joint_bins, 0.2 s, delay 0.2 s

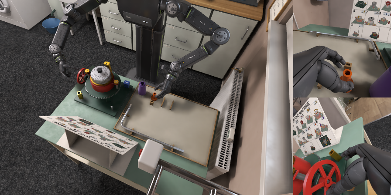R joints 30 57 -49 74 139 -43 1, 531 -265 106, -9 95 -30, 95 0 -30, 78, tips 12 -6 104, 20 84 105, 6 85 105, -8 34 55, -18 33 50. L joints 16 78 -65 122 -23 -32 153, 420 266 70, 34 -60 -72, -87 -49 1, 42, tips 13 -12 105, 20 -66 105, 5 -67 105, -8 -34 55, -18 -33 50. Torso joints 711. Base. Camera 1046 425 981, -52 -18 -83, -39 92 4

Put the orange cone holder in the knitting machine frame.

128 128 128 128 128 128 128 247 128 128 128 128 128 128 128 128 128 128 128 128 128 128 128 135 128 120 127 126 127 131 131 128 128 128 128 128 128 128 128 128 128 128 128 128 128 128 128 128 128 128
